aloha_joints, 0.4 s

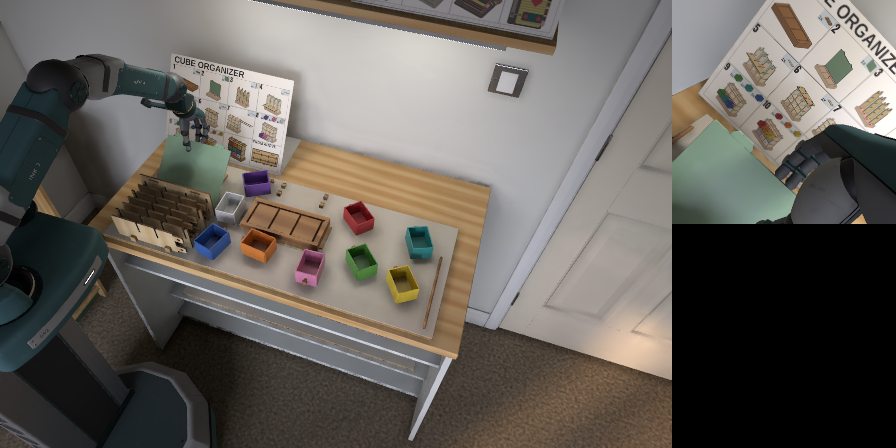R joints -88 57 71 30 0, 64 664 154, 0 -26 -97, 2 97 -26, 45, tips 15 17 124, 21 77 125, 4 77 125. Torso joints 758. Base. Camera 775 -276 1108, -17 62 -76, 95 30 3
[-1.542, 0.995, 1.241, 0.522, -0.008, 0.47, 0.015, 0.017, 0.124, 0.021, 0.077, 0.125, 0.004, 0.077, 0.125, 0.758, 0.000, 0.000, 0.000]

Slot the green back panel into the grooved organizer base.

[-1.541, 0.759, 1.572, 0.400, -0.010, 0.43, 0.015, 0.016, 0.124, 0.021, 0.074, 0.125, 0.004, 0.073, 0.125, 0.757, 0.000, 0.000, 0.000]
